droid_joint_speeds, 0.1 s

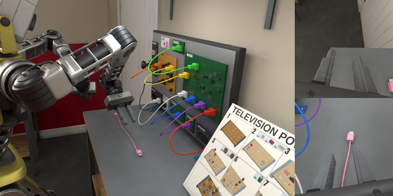R joints 113 4 -135 95 -73 97 -10, 399 -177 103, -8 -75 -66, -100 9 1, 30. L joints 104 22 -119 120 -111 103 -28, 410 179 102, 40 58 -71, 82 -57 0, 30. Torso joints 385. Base. Camera -154 -860 524, 65 68 -35, 73 -69 1

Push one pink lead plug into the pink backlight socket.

[-0.06, 0.01, -0.18, 0.12, 0.21, -0.18, 0.39, 0.73, 0.00, 0.00, 0.00, 0.02, 0.00, 0.00, 0.02, 0.73, -0.004, 0.000, 0.000, 0.00]
